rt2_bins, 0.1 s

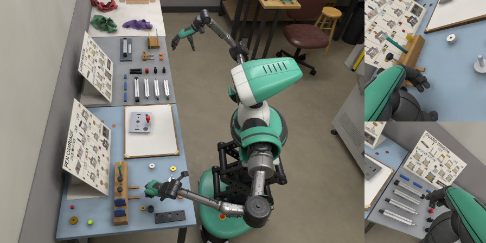R 404 -459 329, 0 1 -100, 100 0 0, 96, tips 15 -12 123, 21 106 124, 4 106 125, -13 107 122, -28 104 102. L 505 333 45, 0 0 -100, -79 61 0, 45, tips 15 -17 125, 23 -76 125, 6 -77 125, -10 -40 66, -21 -39 60. Base. Camera 455 1008 1286, -4 -68 -73, -100 -1 6

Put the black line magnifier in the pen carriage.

0 128 128 128 128 128 128 0 128 128 128 128 128 128 128 128 128 128 128 128 128 128 128 130 131 128 128 128 115 137 128 128 128 128 128 128 128 128 128 128 128 128 128 128 128 128 128 128
